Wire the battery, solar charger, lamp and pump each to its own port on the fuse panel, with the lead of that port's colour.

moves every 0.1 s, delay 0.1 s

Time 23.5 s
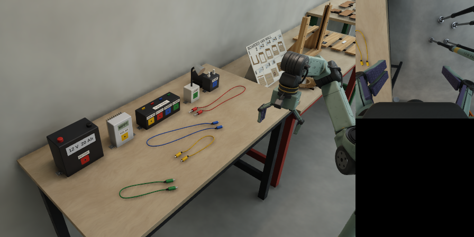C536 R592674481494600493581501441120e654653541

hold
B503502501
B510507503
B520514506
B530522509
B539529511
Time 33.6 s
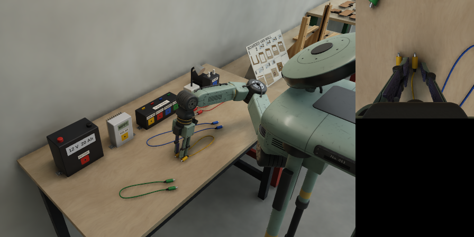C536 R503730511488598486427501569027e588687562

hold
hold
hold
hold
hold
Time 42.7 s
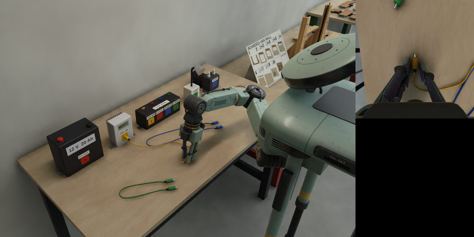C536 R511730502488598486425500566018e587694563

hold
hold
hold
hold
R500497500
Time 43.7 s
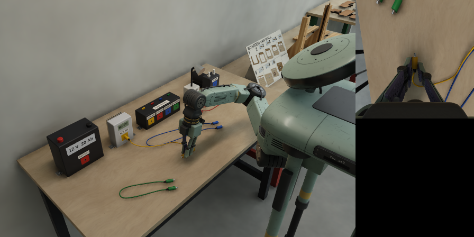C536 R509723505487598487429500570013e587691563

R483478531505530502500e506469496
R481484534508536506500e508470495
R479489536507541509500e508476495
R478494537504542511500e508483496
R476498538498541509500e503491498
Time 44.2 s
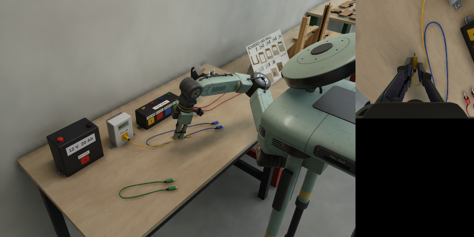C536 R499714522477597507484489598013e590677561

R475501539491540505500e495497499
R473504539487539502500e487502500
R473508538486537499500e480503500
R474512532489532498500e478504500
R478516526493525499500e482505500
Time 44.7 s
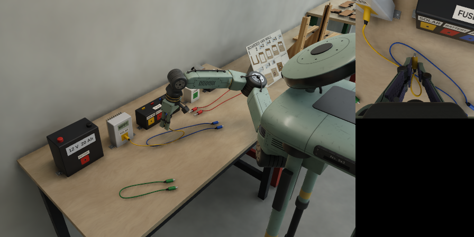C536 R486716543480598506553506585013e585675560

R484516518497516501500
R489512511499508501500
R494507504
R498503501500501500500
R500501500
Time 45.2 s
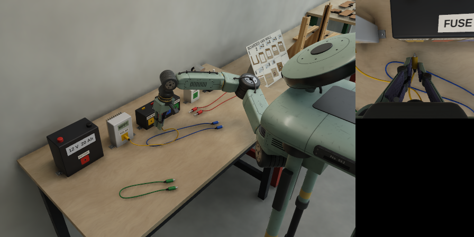C536 R479722550481598505569510572013e579678560

hold
hold
R496500503501499500500
R493499507
R491500509500499500500
R492500508
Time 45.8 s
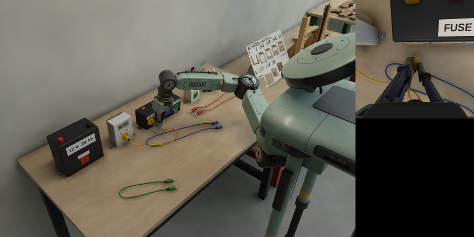C536 R478722551481598506569509572013e577678560

R493500506
R494500505
R493500506501500501500
R493500507
R491500508502500503500
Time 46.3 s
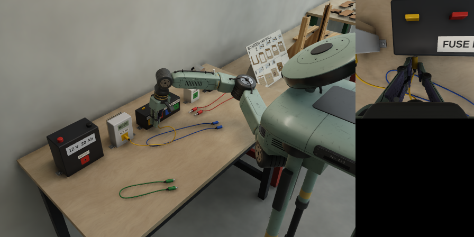C536 R474722555481598506569509572013e574679559

R490500509503500504500e498497499
R492500507
hold
R493500506
hold
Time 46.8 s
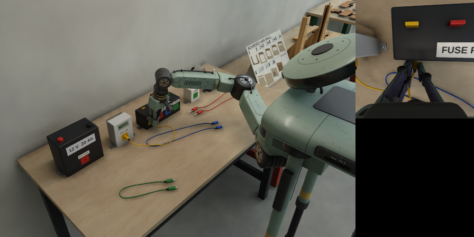C536 R473722556480598507568509573013e573678559

R494500505
R497500502501501502500
R500499499499500500500
R501499499
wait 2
R501500499500500500517
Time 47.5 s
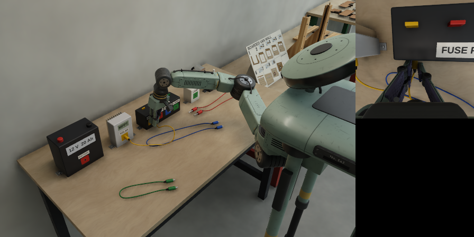C536 R473722556480598506568510572013e574679559

hold
hold
hold
hold
hold
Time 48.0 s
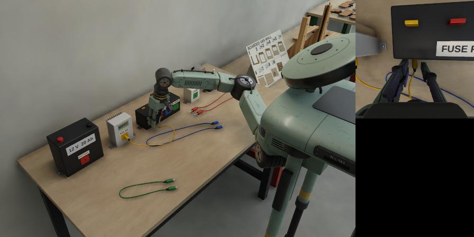C536 R473722556480598506568510572030e574679559

R501497499
R504494498
R511488498
R520483499
R530480505501497499500
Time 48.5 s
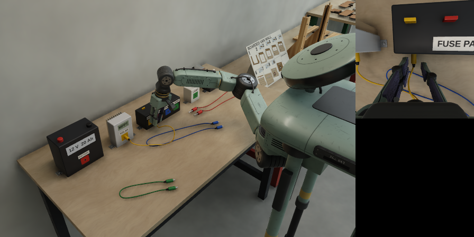C536 R476718555480598506568510572030e576678559

R540482512503491499500e537492501
R546487518507482500500e547496501
R549491522514473500500e553501499
R548496525520466498500e553504496
R548500528523461494500e552505493
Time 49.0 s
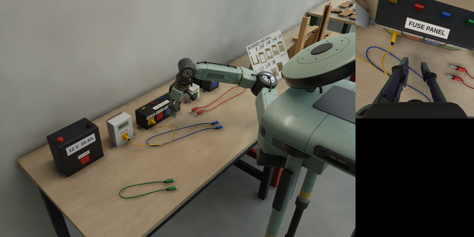C536 R501711564476596517537493593030e603676559

R547502530520458491500e548509492
R544504531512457487500e537512493
R543507534505456486500e529515494
R540510535499458488500e521518496
R534513530498464491500e516518497
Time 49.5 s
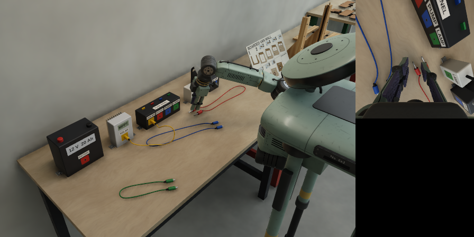C536 R525713582479596517459475588030e622683556

R527515525500472494500e513515497
R517515517501481497500
R508511509501490498500
R502507504
hold
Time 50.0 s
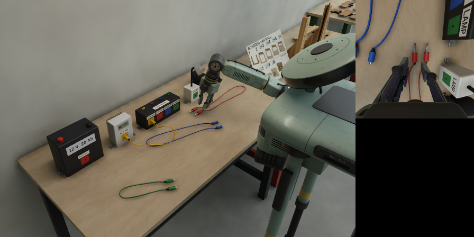C536 R533720590480597510432479571030e626689555

hold
hold
R498509500501500500495
R497517501
R496520502500501500500
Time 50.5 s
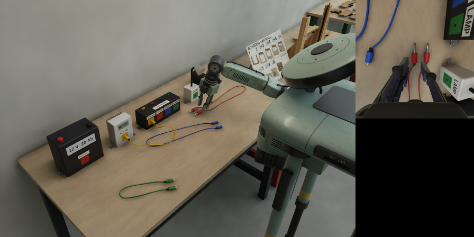C536 R532723590480597511432478570027e626690555

R497516502
R498512501
R499507501
R499503500
R499501500
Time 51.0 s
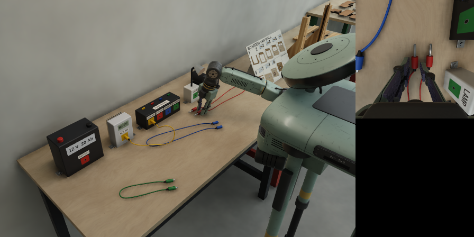C536 R531729591480597511433478571025e625694556

hold
hold
hold
hold
R501500500
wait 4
R500501500500500500475
hold
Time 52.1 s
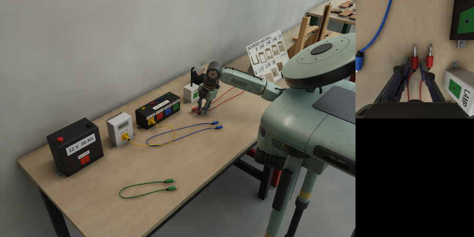C536 R531729590480597511433478571025e625694556

hold
hold
hold
hold
hold
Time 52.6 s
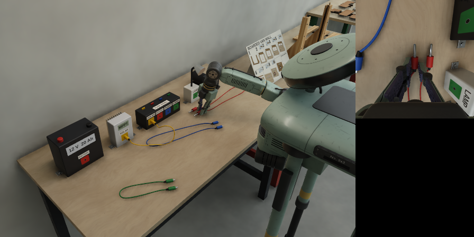C536 R531730590480597511433478571016e625695556

R501496499e502496499
R501490498e501491499
R497480492499504501500e498487500
R492474486498510501500e494483501
R483473477499519501500
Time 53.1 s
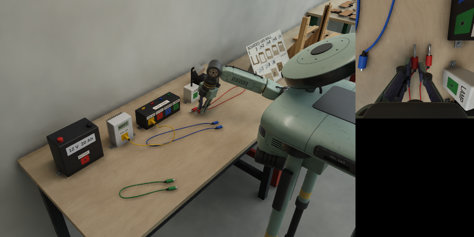C536 R531725589480597511435478573016e626691555

R475476470499528503500
R468481465500538507500e480479504
R465488464499544510500e479478503
R461494465493547510500e469480505
R460498468486546508500e458486507
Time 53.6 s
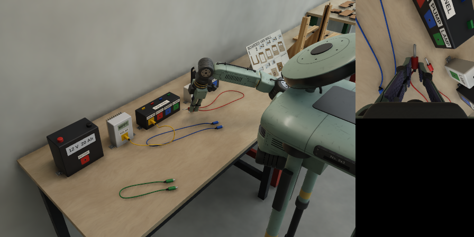C536 R517714573480596522486476596016e616680557

R458503472481545502500e447489507
R458508475480542497500
R462513483485534495500
R470517491491525496500
R482515497496514499500
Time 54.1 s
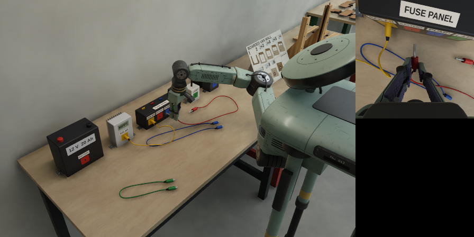C536 R496717559492599505559501581016e589675560

R491511500499507500500
R497505502
hold
hold
R500500500
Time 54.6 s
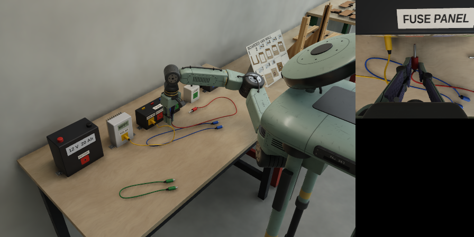C536 R490721559494600503570502572016e583677560

R499500500
R496501503499500501500
R493501507e495500500
R493501507e493498499
R493500506
R493500506
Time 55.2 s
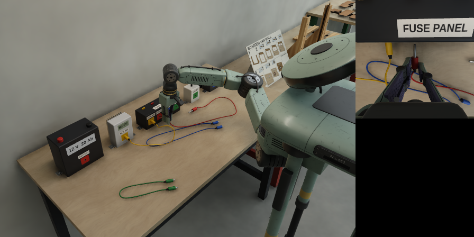C536 R488722561493600502570504572016e581677560

R493499508
R492500508500499500500
R492500508
R491500509
R490500509502500501500
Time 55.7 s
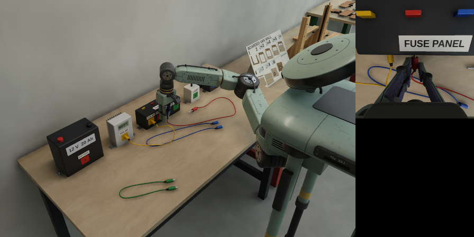C536 R485722564493600501569504572016e577677560

R489501510503501503500
R489501510504501504500
R492500508503500504500
hold
hold
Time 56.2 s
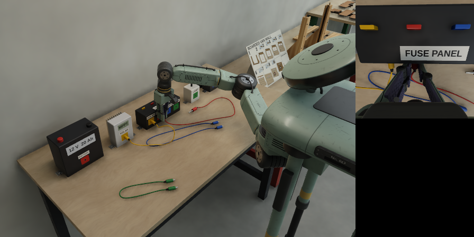C536 R482722567493600503569503572016e575678559

R497500503501501502500
R501499499500501500500e503497500
Re503497500
R501499499500500500500
hold
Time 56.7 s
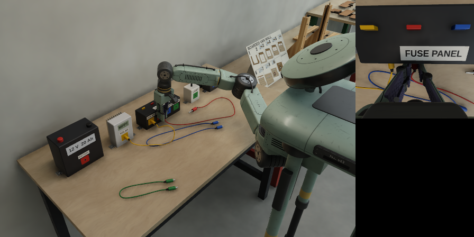C536 R482722567493600503569503572016e575677559

hold
R501500499500500500518
hold
hold
hold
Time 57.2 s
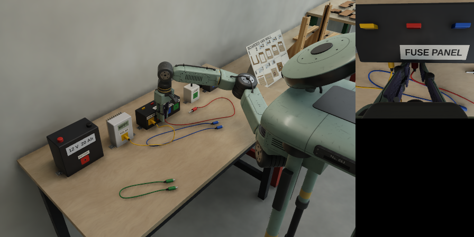C536 R482722566493600503569503572027e575677559

hold
hold
R501498499
R503494498
R507489498
R513483499
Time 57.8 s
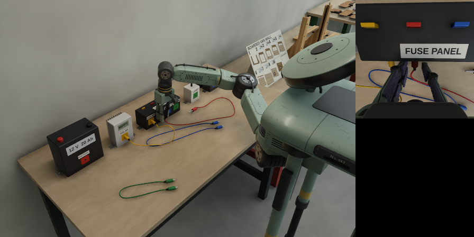C536 R483720566493600503569503572034e577676559

R521481504500503500500e519488499
R528482511501509500500e525488499
R531487515504516503500e534490499
R532493519508524507500e545490497
R532499521511531512500
